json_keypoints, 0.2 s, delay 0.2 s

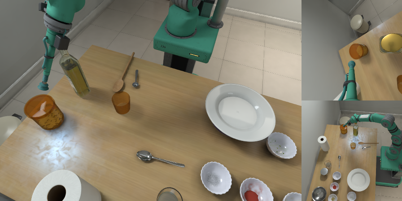R 706 -307 224, 53 -25 -81, -79 19 -58, 40. Camera 922 152 698, -53 -19 -83, -37 93 2
{"arm": {"points": [642.5, -276.3, 321.4, 730.1, -312.2, 241.8, 682.5, -301.0, 207.0]}}

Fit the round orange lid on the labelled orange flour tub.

{"done": true}
